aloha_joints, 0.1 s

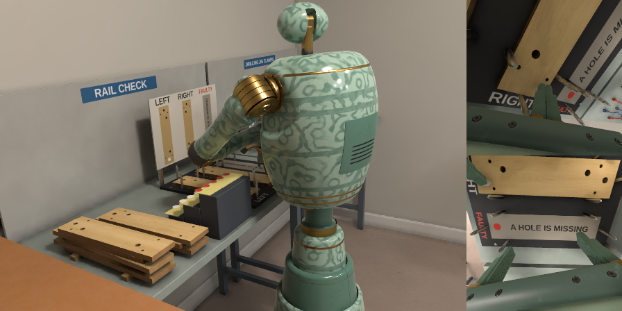R joints 73 28 -68 88 116 -126 -21, 506 -148 183, 0 0 -100, 86 51 0, 110. L joints 53 13 -89 112 60 -93 159, 323 -82 62, 25 -36 -90, 51 -74 44, 0. Torso joints 408. Base. Camera -809 1070 623, 73 -62 -29, -66 -75 -6
[0.918, 0.221, -1.546, 1.953, 1.042, -1.615, 2.775, 0.00, 1.280, 0.490, -1.182, 1.542, 2.017, -2.203, -0.365, 1.00, 0.408, 0.000, 0.000, 0.000]

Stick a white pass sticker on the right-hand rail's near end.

[0.917, 0.221, -1.546, 1.954, 1.042, -1.615, 2.775, 0.00, 1.280, 0.491, -1.182, 1.546, 2.020, -2.204, -0.365, 1.00, 0.408, 0.000, 0.000, 0.000]
